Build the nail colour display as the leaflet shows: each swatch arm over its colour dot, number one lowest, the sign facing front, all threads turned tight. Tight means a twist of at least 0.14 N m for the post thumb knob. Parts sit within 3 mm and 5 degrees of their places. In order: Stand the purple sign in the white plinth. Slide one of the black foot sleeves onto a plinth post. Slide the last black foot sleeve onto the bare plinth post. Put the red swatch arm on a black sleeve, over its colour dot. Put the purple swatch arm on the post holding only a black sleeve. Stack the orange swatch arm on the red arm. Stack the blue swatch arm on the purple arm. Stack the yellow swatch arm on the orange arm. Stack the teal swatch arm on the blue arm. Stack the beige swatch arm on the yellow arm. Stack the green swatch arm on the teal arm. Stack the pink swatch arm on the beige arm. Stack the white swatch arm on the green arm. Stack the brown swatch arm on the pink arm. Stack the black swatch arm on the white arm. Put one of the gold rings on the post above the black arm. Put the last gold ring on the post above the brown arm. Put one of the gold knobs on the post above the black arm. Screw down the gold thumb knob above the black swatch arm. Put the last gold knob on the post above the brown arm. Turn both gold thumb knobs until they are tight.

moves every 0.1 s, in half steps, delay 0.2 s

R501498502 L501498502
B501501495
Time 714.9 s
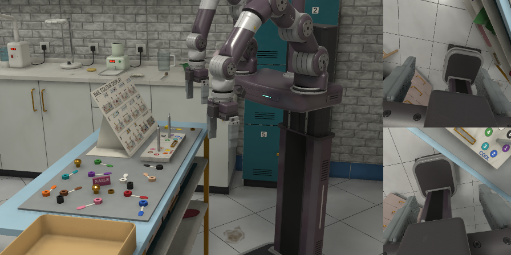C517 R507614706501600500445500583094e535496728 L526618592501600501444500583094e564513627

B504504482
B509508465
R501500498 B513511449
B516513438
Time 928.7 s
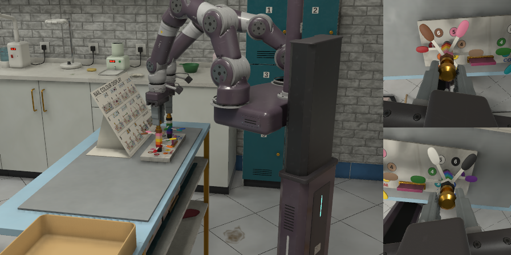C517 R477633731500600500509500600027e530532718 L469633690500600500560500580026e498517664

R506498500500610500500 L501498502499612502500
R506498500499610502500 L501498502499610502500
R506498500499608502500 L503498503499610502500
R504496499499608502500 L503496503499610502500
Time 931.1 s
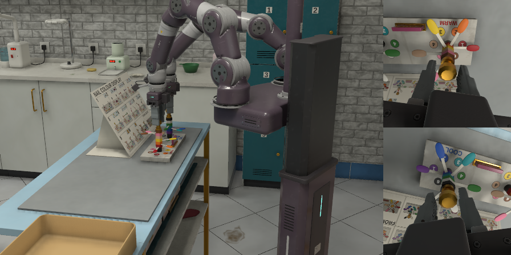C517 R477633732500600501525501403035e530532718 L469633690500600500464500407034e497517664

R504498499500466500500 L502498499500462500500
R502498499500422500500 L502498499502420501500
R502498499500398500500 L502498499502396501500
R502498499501392498500 L502498499500390500500
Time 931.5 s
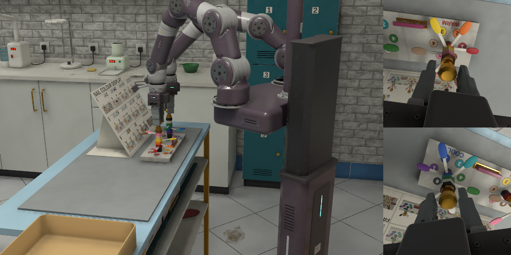C517 R477633732500600501549501413035e530532718 L469633690500600500491500400034e497517664

R504498501501390498500 L502498501501388498500
R502500501501390498500 L502498501501388498500
R502500501500392500500 L502498499500390500500
R502498499498392499500 L502498499500390500500
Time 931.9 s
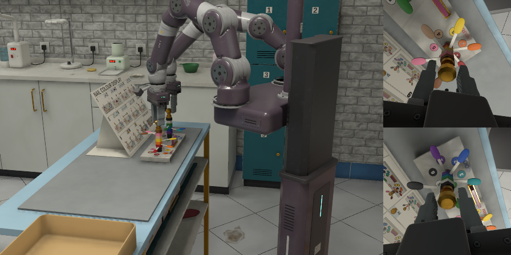C517 R477633732500600501596500474035e530532718 L468633690500600501566500425034e497517664

R504496499501392498500 L504498501500390500500
R502498499501392498500 L502498501501390498500
R502498499500390500500 L502498501501388498500
R502498501500392500500 L502498499500388500500
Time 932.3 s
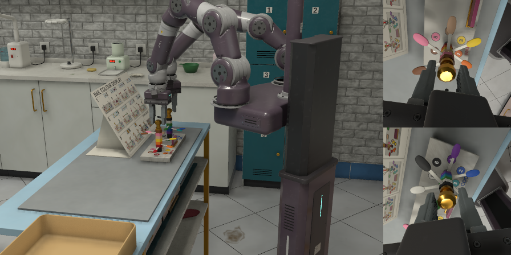C517 R477633731500600501586500550035e530532718 L469633690500600500600500495034e497517664

R502498501501392498500 L502498499500388500500
R502498499501390498500 L502498499502388501500
R502498499500392500500 L502498501502390501500
R502498499500392500500 L502498501501390498500
